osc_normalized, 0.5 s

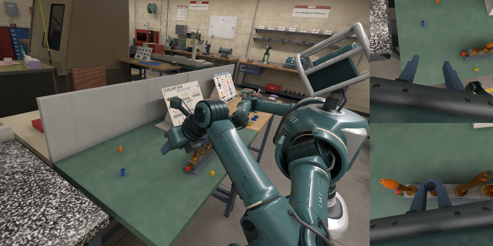R 449 64 124, 65 12 -75, 18 -98 0, 20. L 398 409 266, 59 -21 -78, -34 -94 -1, 50. Base. Camera 116 833 586, 46 -78 -42, -83 -54 10

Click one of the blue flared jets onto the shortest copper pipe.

[-0.001, -0.003, 0.012, 0.000, 0.000, 0.000, 1.00, 0.003, -0.002, 0.003, 0.000, 0.000, 0.000, 0.10, 0.000, 0.000, 0.000]
